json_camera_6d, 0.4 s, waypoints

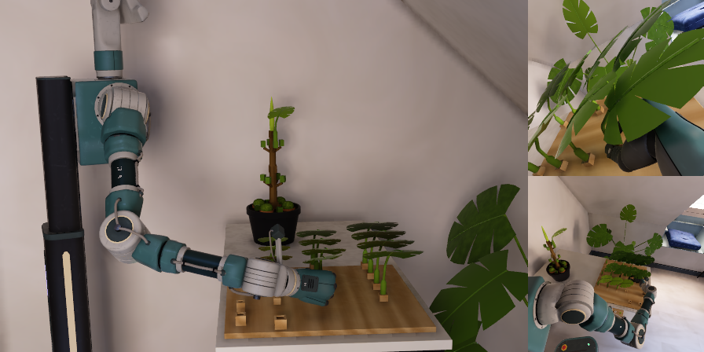R 137 247 1536, 20 23 95, 97 7 -23, 0, tips 15 34 124, 18 55 126, 6 43 65, -9 41 58, -21 40 52. Base. Camera 594, -2 -98 -19
{"arm": {"position": [0.137, 0.247, 1.536], "rotation": [0.115, -0.971, 0.210, 0.972, 0.066, -0.225], "gripper": 0.000, "thumb": [0.015, 0.034, 0.124], "index": [0.018, 0.055, 0.126], "middle": [0.006, 0.043, 0.065], "ring": [-0.009, 0.041, 0.058], "little": [-0.021, 0.040, 0.052]}, "base": [0.000, 0.000, 0.000]}

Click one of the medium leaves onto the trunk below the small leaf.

{"arm": {"position": [0.136, 0.243, 1.533], "rotation": [0.111, -0.979, 0.172, 0.972, 0.071, -0.223], "gripper": 0.000, "thumb": [0.018, 0.050, 0.119], "index": [0.020, 0.038, 0.118], "middle": [0.006, 0.044, 0.063], "ring": [-0.010, 0.042, 0.057], "little": [-0.021, 0.041, 0.051]}, "base": [0.000, 0.000, 0.000]}
